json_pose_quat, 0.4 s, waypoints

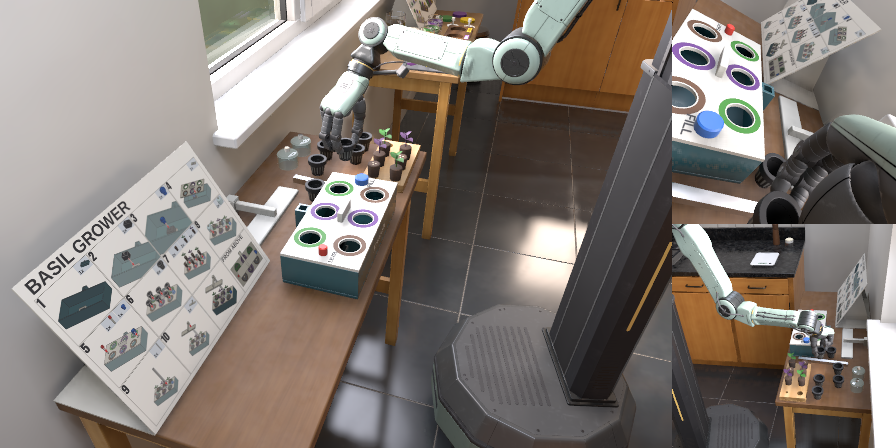R 582 -133 115, 0 0 -100, 67 74 0, 42, tips 20 24 148, 30 85 150, 8 85 150, -13 49 71. Base. Camera 539 1018 730, 5 -80 -60, -100 -5 -1
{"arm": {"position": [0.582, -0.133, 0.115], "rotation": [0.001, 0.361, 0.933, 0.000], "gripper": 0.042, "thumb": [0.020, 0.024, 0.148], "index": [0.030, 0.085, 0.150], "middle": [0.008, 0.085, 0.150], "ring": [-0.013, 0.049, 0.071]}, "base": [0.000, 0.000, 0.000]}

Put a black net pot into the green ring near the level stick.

{"arm": {"position": [0.597, -0.043, 0.150], "rotation": [-0.002, 0.322, 0.947, 0.001], "gripper": 0.027, "thumb": [0.020, 0.033, 0.147], "index": [0.030, 0.081, 0.149], "middle": [0.008, 0.079, 0.148], "ring": [-0.013, 0.050, 0.068]}}
